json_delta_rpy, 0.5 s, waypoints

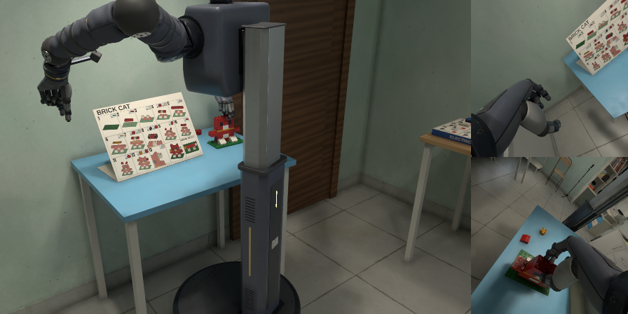R 340 -427 129, 0 -1 -100, -91 41 -1, 25, tips 15 23 124, 24 63 125, 8 64 125, -10 40 61, -21 40 55. L 289 451 373, 0 0 -100, -94 34 0, 31, tips 15 -15 124, 15 -78 125, 6 -43 74, -10 -40 66, -21 -40 59. Base. Camera -778 1125 722, 52 -76 -39, -82 -57 -1

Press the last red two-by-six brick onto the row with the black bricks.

{"right": {"position": {"x": -0.2, "y": 0.1, "z": -18.6}, "rotation": {"roll": 0.2, "pitch": 0.2, "yaw": 0.1}, "grip": 0.11, "thumb": {"thumb_x": 3.4, "thumb_y": 37.4, "thumb_z": -14.5}, "index": {"index_x": -3.2, "index_y": -18.7, "index_z": -6.7}, "middle": {"middle_x": -2.3, "middle_y": -18.6, "middle_z": -7.8}, "ring": {"ring_x": 0.1, "ring_y": 1.7, "ring_z": -4.8}, "little": {"little_x": -0.4, "little_y": 1.8, "little_z": -4.1}}, "left": {"position": {"x": 1.6, "y": -2.0, "z": 0.3}, "rotation": {"roll": 0.1, "pitch": 0.1, "yaw": 0.0}, "thumb": {"thumb_x": 0.1, "thumb_y": 0.0, "thumb_z": 0.0}, "index": {"index_x": 0.1, "index_y": 0.5, "index_z": 0.0}, "middle": {"middle_x": 0.0, "middle_y": 0.0, "middle_z": 0.1}, "ring": {"ring_x": 0.0, "ring_y": 0.1, "ring_z": -0.3}, "little": {"little_x": 0.2, "little_y": 0.0, "little_z": 0.1}}, "base": {"forward": -0.1, "left": 0.0, "turn_left": 0.0}}
